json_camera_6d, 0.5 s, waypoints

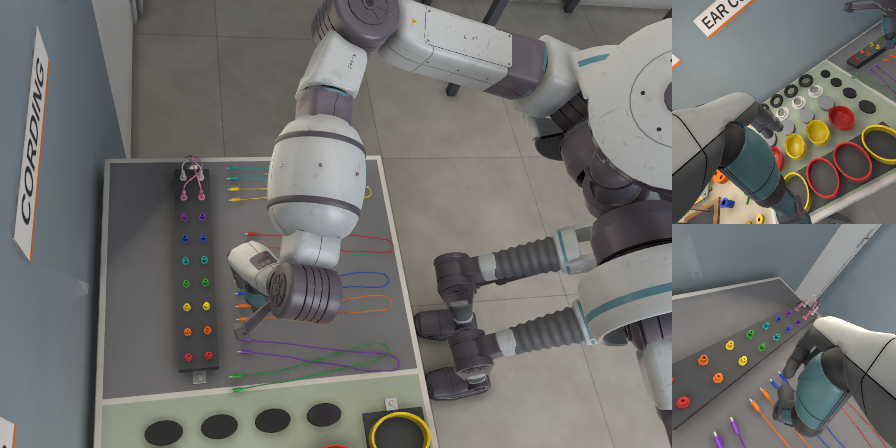R -156 122 1061, -18 49 85, -49 -80 36, 2, tips 24 42 133, 27 75 136, 9 54 93. L 217 432 758, -19 45 87, 98 -2 22, 119, tips 21 14 152, 30 -130 154, 6 -130 154. Base. Camera 1068, 19 -45 -87
{"right": {"position": [-0.156, 0.122, 1.061], "rotation": [-0.856, 0.351, -0.380, -0.486, -0.797, 0.358], "gripper": 0.002, "thumb": [0.024, 0.042, 0.133], "index": [0.027, 0.075, 0.136], "middle": [0.009, 0.054, 0.093]}, "left": {"position": [0.217, 0.432, 0.758], "rotation": [-0.111, -0.893, 0.436, 0.976, -0.015, 0.217], "gripper": 0.119, "thumb": [0.021, 0.014, 0.152], "index": [0.030, -0.130, 0.154], "middle": [0.006, -0.130, 0.154]}, "base": [0.000, 0.000, 0.000]}

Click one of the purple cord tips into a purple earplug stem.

{"right": {"position": [-0.132, 0.188, 1.050], "rotation": [-0.836, -0.280, -0.472, -0.003, -0.858, 0.513], "gripper": 0.003, "thumb": [0.024, 0.042, 0.133], "index": [0.026, 0.075, 0.136], "middle": [0.009, 0.054, 0.093]}, "left": {"position": [0.217, 0.432, 0.757], "rotation": [-0.111, -0.893, 0.436, 0.976, -0.015, 0.218], "gripper": 0.119, "thumb": [0.021, 0.014, 0.152], "index": [0.030, -0.130, 0.154], "middle": [0.006, -0.130, 0.154]}, "base": [0.000, 0.000, 0.000]}
